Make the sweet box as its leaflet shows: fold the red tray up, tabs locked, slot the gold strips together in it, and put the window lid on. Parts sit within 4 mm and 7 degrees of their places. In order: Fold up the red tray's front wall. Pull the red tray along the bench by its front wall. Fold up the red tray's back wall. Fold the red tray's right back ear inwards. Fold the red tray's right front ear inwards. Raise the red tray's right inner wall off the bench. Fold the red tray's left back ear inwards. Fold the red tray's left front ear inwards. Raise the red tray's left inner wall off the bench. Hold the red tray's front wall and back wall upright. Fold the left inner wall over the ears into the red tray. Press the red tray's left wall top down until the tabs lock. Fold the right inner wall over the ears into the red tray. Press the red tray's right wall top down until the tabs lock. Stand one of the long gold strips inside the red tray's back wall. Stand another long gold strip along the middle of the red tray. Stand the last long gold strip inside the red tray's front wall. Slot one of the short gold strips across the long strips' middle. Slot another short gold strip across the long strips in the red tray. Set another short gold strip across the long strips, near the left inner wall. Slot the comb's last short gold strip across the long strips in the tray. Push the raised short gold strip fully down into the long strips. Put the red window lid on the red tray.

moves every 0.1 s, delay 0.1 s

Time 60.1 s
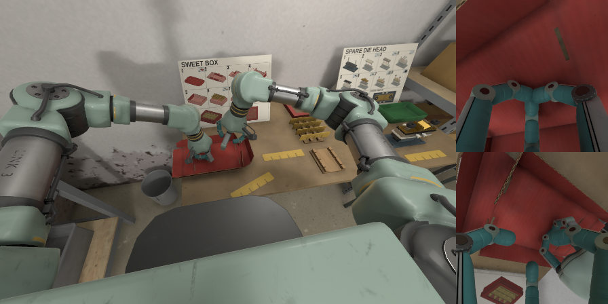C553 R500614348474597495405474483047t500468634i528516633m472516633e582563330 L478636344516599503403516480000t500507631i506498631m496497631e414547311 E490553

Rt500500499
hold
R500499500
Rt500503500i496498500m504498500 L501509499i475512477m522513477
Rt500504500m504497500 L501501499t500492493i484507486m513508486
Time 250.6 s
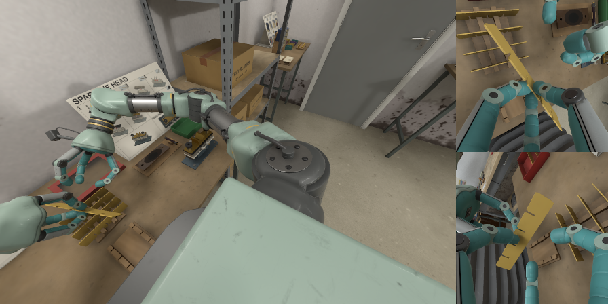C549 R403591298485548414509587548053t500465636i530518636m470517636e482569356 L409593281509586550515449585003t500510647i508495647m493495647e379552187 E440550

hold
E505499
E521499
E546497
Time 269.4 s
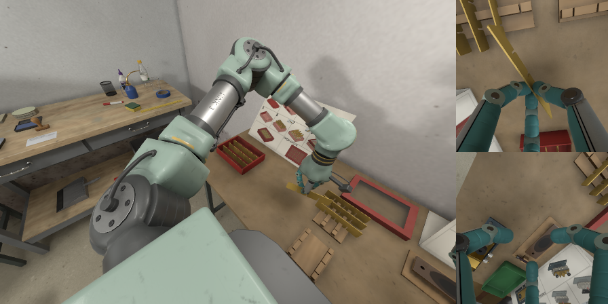C543 R618591255500600500566500575053t500465636i530518636m470517636e629548188 L565615330501600500457500410002t500509647i507495647m493495647e503525354 E552543

L447497556500470500500e432520525
L447497557500470500500e433518519
L447497557500470500500e435519514
L447497557500470500500e436521510
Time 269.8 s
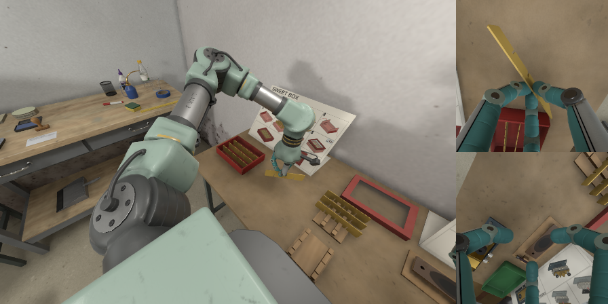C543 R618591255500600500566500575053t500465636i530518636m470517636e629548188 L548614349502600500489500401002t500509647i507495647m493495647e479531361 E552543

L447497556500471500500
L448496556500471500500
L448497556500471500500e450515498
L448496556500470500500e456518497
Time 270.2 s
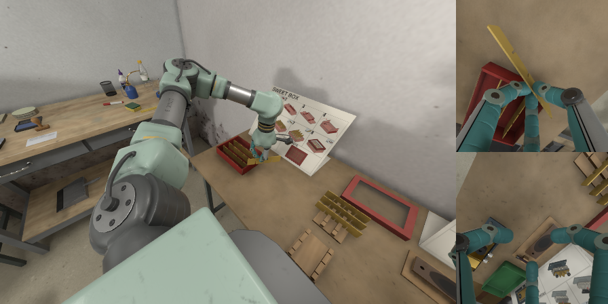C543 R618591255500600500566500575053t500465636i530518636m470517636e629548188 L532614368502600500522499403002t500510647i507495647m493495647e460536362 E552543

L448497556500470500500e459516495
L449498555500471500500e468512495
L457510546500476500500
L468522533500482500500
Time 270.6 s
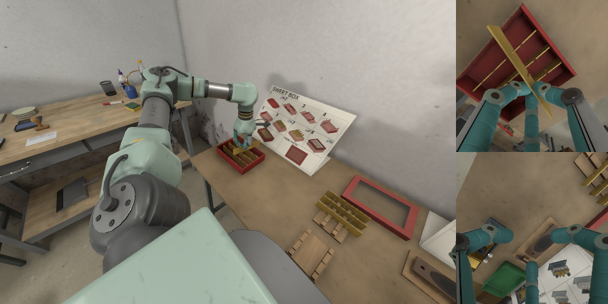C543 R618591255500600500566500575053t500465636i530518636m470517636e629548188 L515613386503600500553498415002t500510647i507495647m493495647e448541360 E552543

L482522518501489500500
hold
hold
L499499499
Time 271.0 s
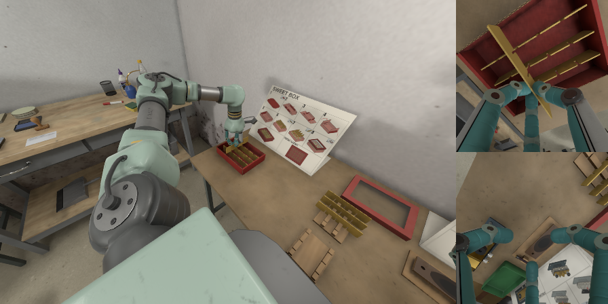C543 R618591255500600500566500575053t500465636i530518636m470517636e629548188 L509620393503600500564498423002t500510647i507495647m493495647e446543360 E552543

hold
hold
L502500497500501500500
L504501496
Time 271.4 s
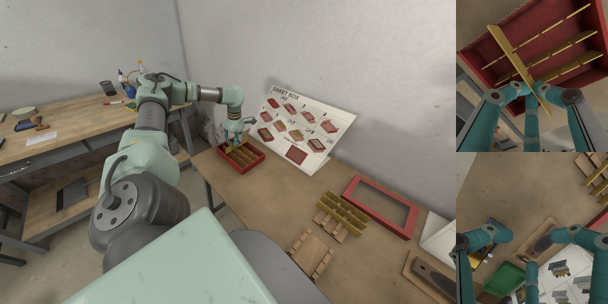C543 R618591255500600500566500575053t500465636i530518636m470517636e629548188 L509620393503600501564499423002t500510647i507495647m493495647e446544360 E552543

L504503496500502501500
L502503497500501501500
L500504498
L500506498
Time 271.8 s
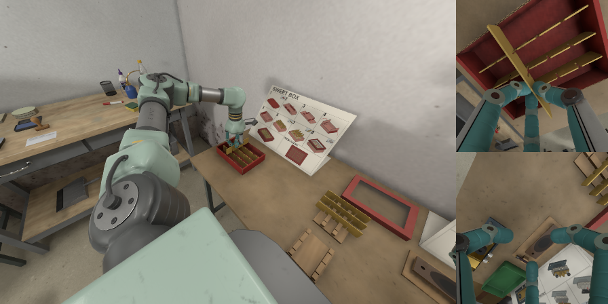C543 R618591255500600500566500575053t500465636i530518636m470517636e629548188 L510621392502600500563499422002t500510647i507495647m493495647e447544361 E552543

L500509499t500494497m501504498
L500511499
L500511499
L499509498
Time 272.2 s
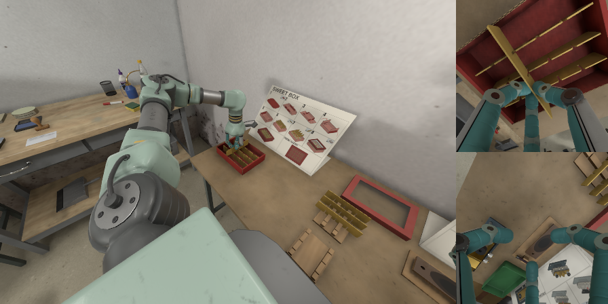C543 R618591255500600500566500575053t500465636i530518636m470517636e629548188 L510625393502600500563499422002t500509647i507495647m492495646e448545361 E552543

L499507498
L499505499
L500503499
L500503499
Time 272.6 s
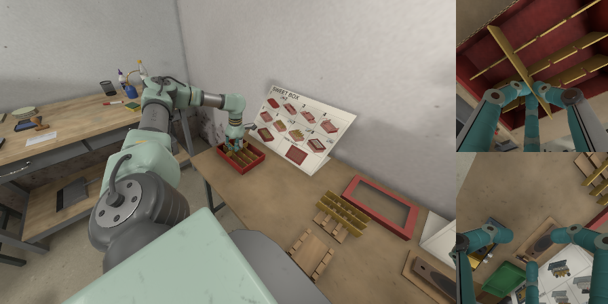C543 R618591255500600500566500575053t500465636i530518636m470517636e629548188 L509628392502600500563499422002t500509647i507495647m492495646e449546361 E552543

hold
hold
hold
hold
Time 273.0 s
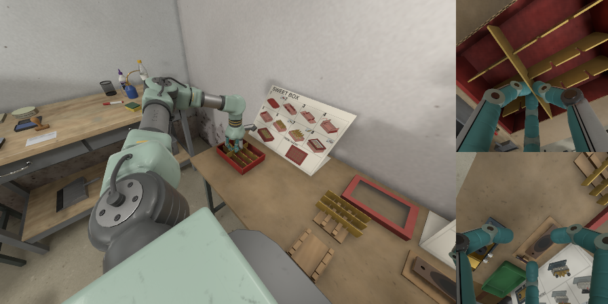C543 R618591255500600500566500575053t500465636i530518636m470517636e629548188 L510629393502600500563499422002t500509647i507495647m492495646e449546361 E552543

hold
L500498498
L500498497
hold
L500497497
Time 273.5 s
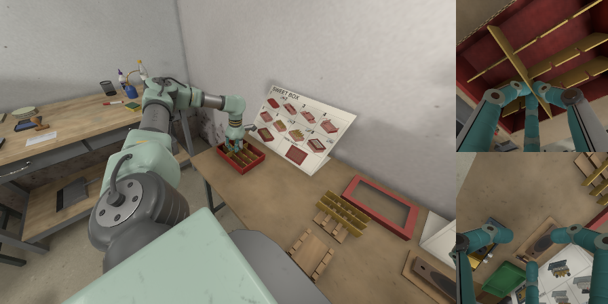C543 R618591255500600500566500575053t500465636i530518636m470517636e629548188 L510629392502600500563499422002t500509647i507495647m492495646e449546361 E552543

hold
L500498498
hold
hold
L500499499t500497499i499502499m501502500
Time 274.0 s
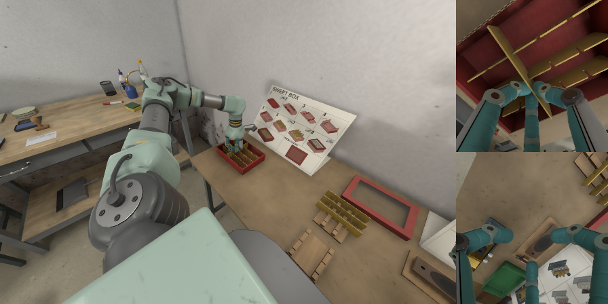C543 R618591255500600500566500575053t500465636i530518636m470517636e629548188 L510628392502600500563499422002t500509647i507495647m492495646e449546361 E552543

L500499500t500500501i499500500m501500500
Lt500502500i501499500m499499500
Lt500503500i503499500m497499500
L500495499t500504499i504498500m496498500
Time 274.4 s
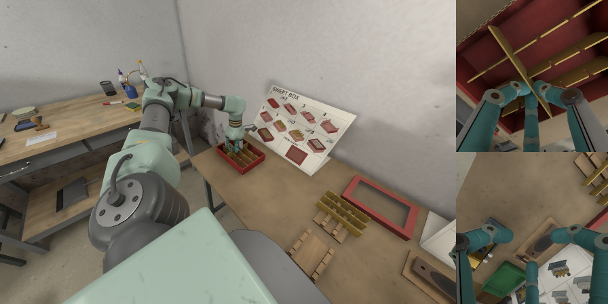C543 R618591255500600500566500575053t500465636i530518636m470517636e629548188 L510629392502600500563499422004t500511648i508494647m492494647e449546361 E552543

L500491499m496498500
L500481499i503499500m498499500
L499474498
L499476498
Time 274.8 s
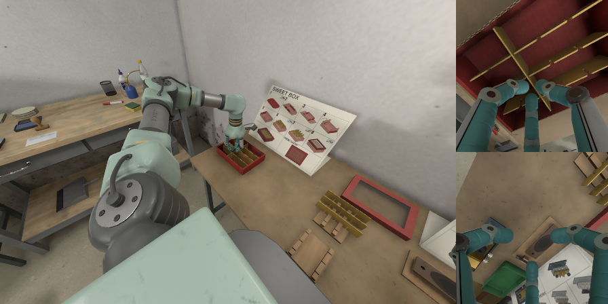C543 R618591255500600500566500575053t500465636i530518636m470517636e629548188 L510626392502600500563499422012t500515647i511493647m488493647e448545361 E552543

Lt500499500
hold
L500497499500500500500
hold
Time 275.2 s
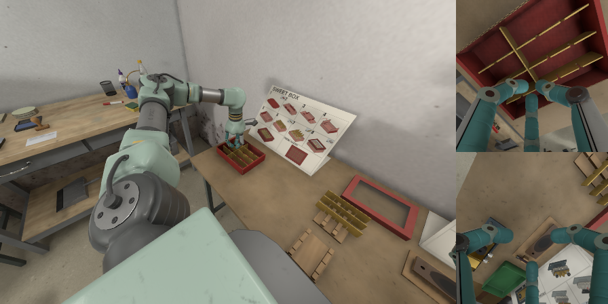C543 R618591255500600500566500575053t500465636i530518636m470517636e629548188 L510621392502600500563499422012t500514647i512493647m488493647e447544361 E552543

hold
L508481490500504500500t500506500i504498500m495498500
L518467481500509500500
L533465467500517500500
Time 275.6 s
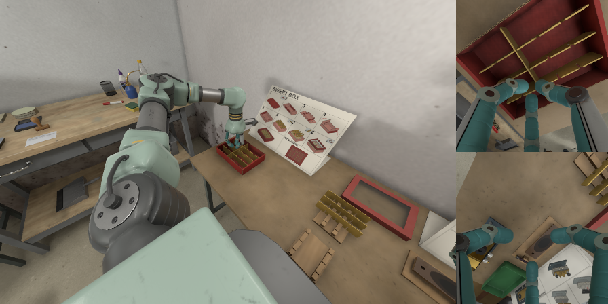C543 R618591255500600500566500575053t500465636i530518636m470517636e629548188 L511619391502600500561499421016t500517647i514492647m486492647e448543361 E552543

L544477457501523500500e532484505
L551491450501527501500e541487506
L554497447501529501500e546487505
L554499447500529500500
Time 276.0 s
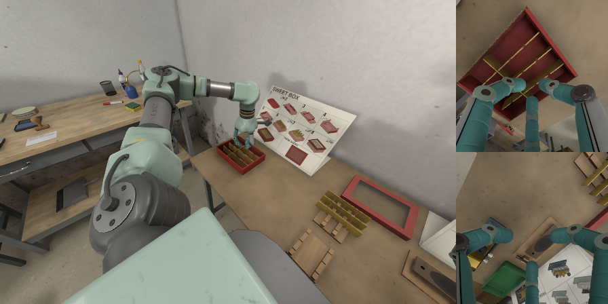C543 R618591255500600500566500575053t500465636i530518636m470517636e629548188 L525612379502600501540500408022t500519647i516491647m484491647e458538362 E552543

L553498446500529500500
L553498446500528500500
L553498446500528500500
L554499447500529500500
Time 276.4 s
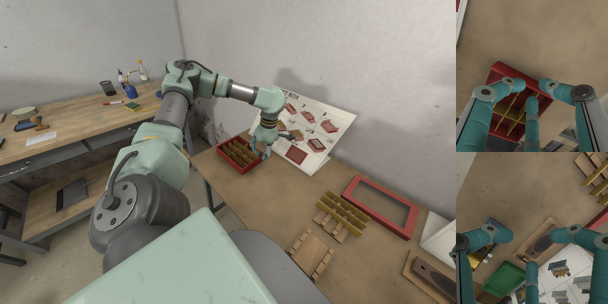C543 R618591255500600500566500575053t500465636i530518636m470517636e629547188 L540612364501600500512500401022t500520647i516491647m483491647e470535363 E552543

L554498447500529500500
L554498447500529500500
L553498447500528500500
L553499447500528500500
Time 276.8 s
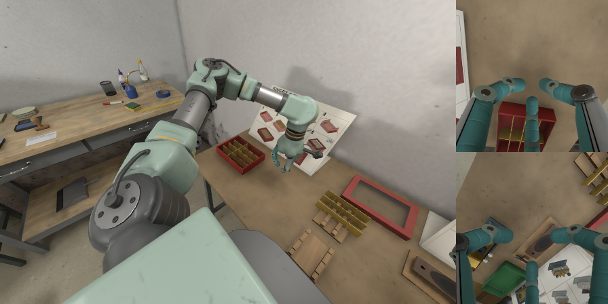C543 R618591255500600500566500575053t500465636i530518636m470517636e629547188 L560612345501600500476500403022t500520647i516491647m483491647e495534359 E552543

L553499447500529500500
L553498447500529500500
L553499448500529500500
L553500448500528500500
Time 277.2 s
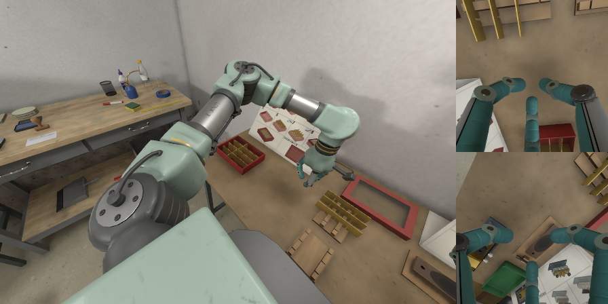C543 R618591255500600500566500575053t500465636i530518636m470517636e629547188 L577612328500600500446500416022t500520647i516491647m483491647e515535351 E552543

L550505450500527500500
L539517460500521499500
L526528473500515499500
L512526487
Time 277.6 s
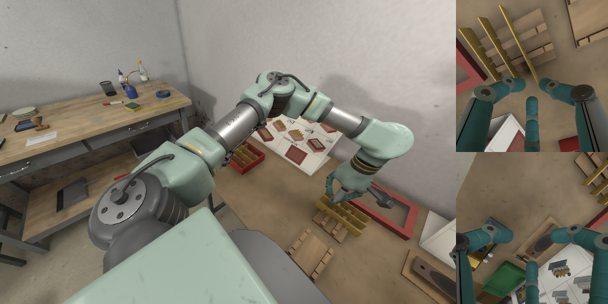C543 R617591256500600500566500575053t500465636i530518636m470517636e628547188 L593615313499600500425500434022t500520647i516491647m483491647e531541341 E552543

hold
hold
hold
hold
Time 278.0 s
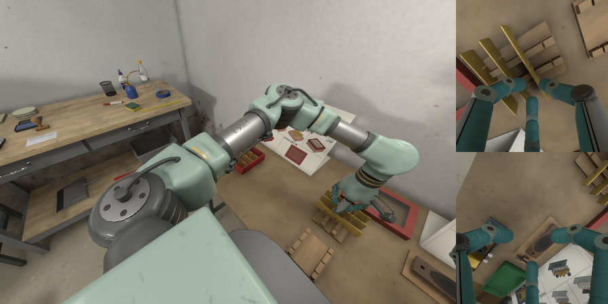C543 R617591255500600500566500575053t500465636i530518636m470517636e629547188 L595620311500600500422500438022t500520647i516491647m483491647e532544339 E552543

hold
hold
hold
L498499502
hold
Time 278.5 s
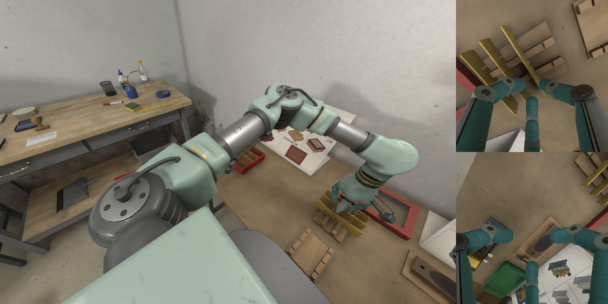C543 R617591255500600500566500575053t500465636i530518636m470517636e629547188 L595620311500600500422500437022t500520647i516491647m483491647e532544340 E552543

hold
hold
L498499500
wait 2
L498506499
L498513499
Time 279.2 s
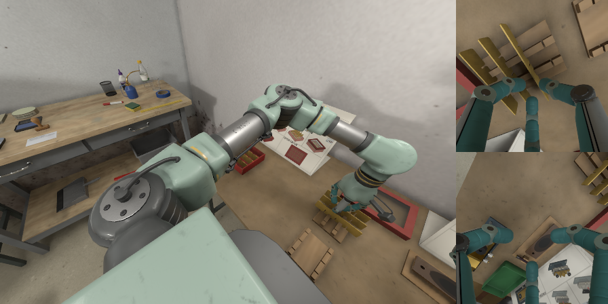C543 R617591255500600500566500575053t500465636i530518636m470517636e629547188 L595620311500600500422500437022t500520647i516491647m483491647e532544340 E552543

L497519499
L498520499
L498518499500500500500
L499514499
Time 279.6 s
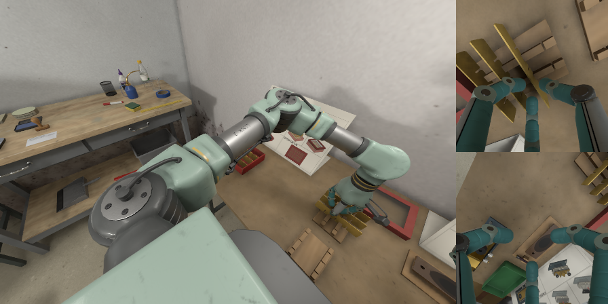C543 R618591255500600500566500575053t500465636i530518636m470517636e629547188 L595626311500600500422500437022t500520647i516491647m483491647e532547340 E552543

L498508500
L499503500
hold
hold
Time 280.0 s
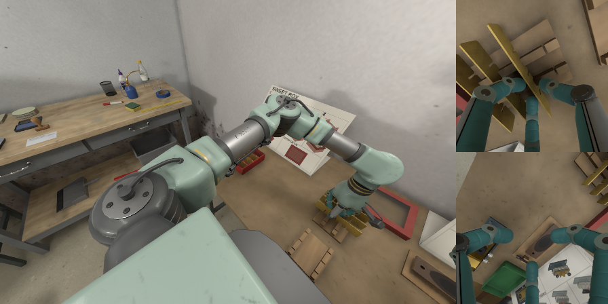C543 R617591255500600500566500575053t500465636i530518636m470517636e629547188 L595630311500600500422500437022t500520647i516491647m483491647e533550339 E552543

hold
Lt500495500i495503500m504502500
Lt500494500m505503500
Lt500494500i494503500
Lt500494499i494504499m505503499
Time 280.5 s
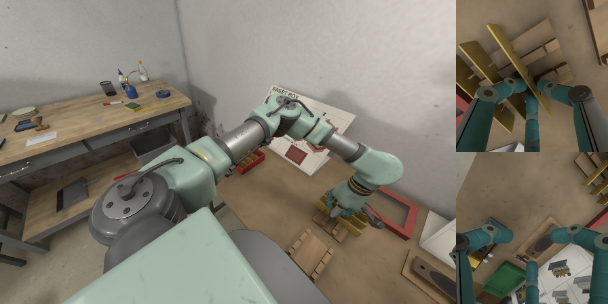C543 R617591255500600500566500575053t500465636i530518636m470517636e629547188 L595630311500600500422500437013t500515647i512493647m487493647e533550339 E552543

Lt500494499i494504499m505503499
Lt500494500i495503499m505502500
Lt500501500i499501499m504502500
Lt500501499m504503500
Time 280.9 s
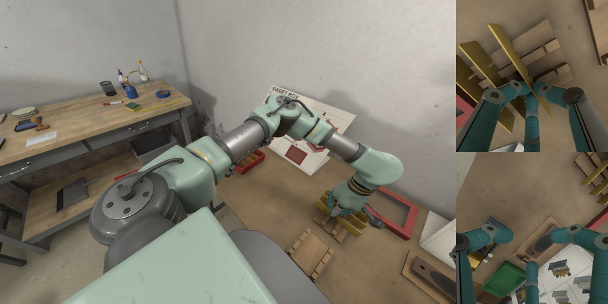C543 R617591255500600500566500575053t500465636i530518636m470517636e629547188 L595630311500600500422500437004t500510648i508495647m491494647e533550339 E552543

Lt500497499i498502499m501502499
Lt500493498i494504497m504503497
hold
hold
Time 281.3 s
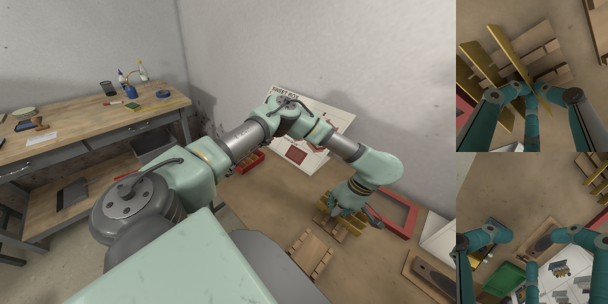C543 R617591255500600500566500575053t500465636i530518636m470517636e629547188 L595630311500600500422500437002t500510647i507495647m493495647e533550339 E552543

hold
L498496500
L498493500
L498486500
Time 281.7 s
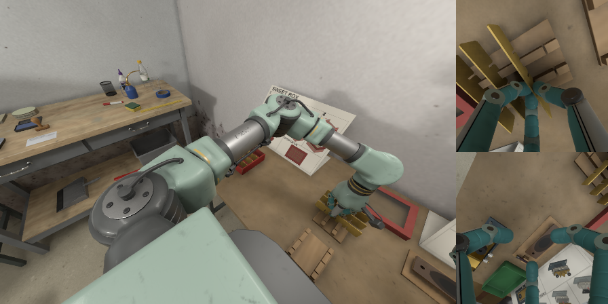C543 R617591255500600500566500575053t500465636i530518636m470517636e629547188 L595629311500600500422500437001t500510647i507495647m493495647e533550339 E552543

L499478500
L499467500
L499460500
L498467500
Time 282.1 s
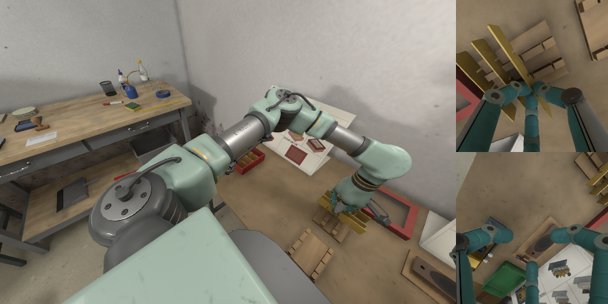C543 R617591255500600500566500575053t500465636i530518636m470517636e629547188 L595621311500600500422500437001t500510647i507495647m493495647e532544340 E552543

L498480500
hold
hold
hold
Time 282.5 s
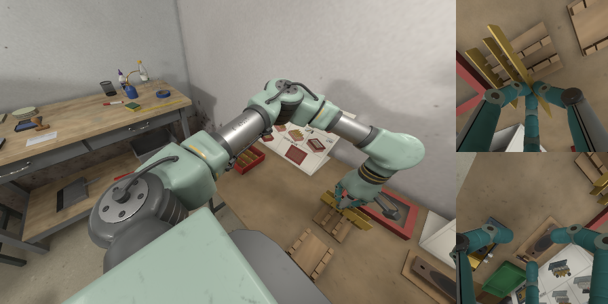C543 R618591255500600500566500575053t500465636i530518636m470517636e629547188 L595616311500600500422500437001t500510647i507495647m493495647e532541340 E552543

Li495503497m503502498
L489498509500494500500
L471497526500485500500
L454496543500475500500
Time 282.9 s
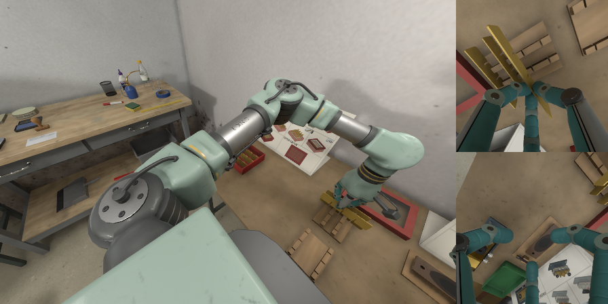C543 R617591255500600500566500575053t500465636i530518636m470517636e628547188 L592616314500600500425500433002t500509647i506495647m493495647e529540342 E552543

L443496552499469499500
L440496555499467499500
L440496554499466499500
L440496554499467500500
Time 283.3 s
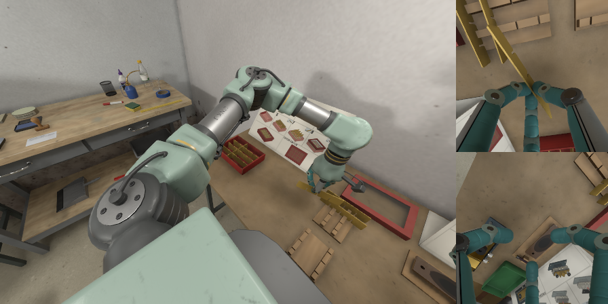C543 R618591255500600500566500575053t500465636i530518636m470517636e629547188 L574615330501600499453500412002t500509647i506495647m493495647e510536354 E552543

L440496554499467500500e435498524
L441496554499467500500e434501520
L441496554499467500500
L440497554499467500500
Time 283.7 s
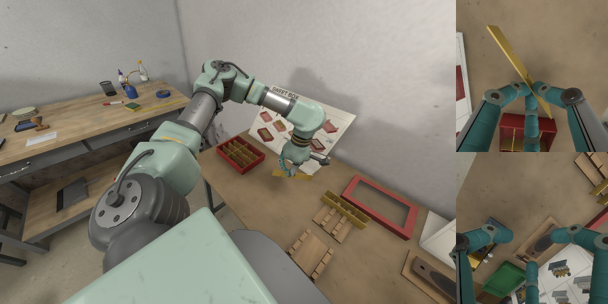C543 R618591255500600500566500575053t500465636i530518636m470517636e629548188 L558614346502600499484499401002t500509647i506495647m493495647e493535360 E552543

L440496554499467500500
L440496553499466500500
L441496553500467500500
L441496553500467500500
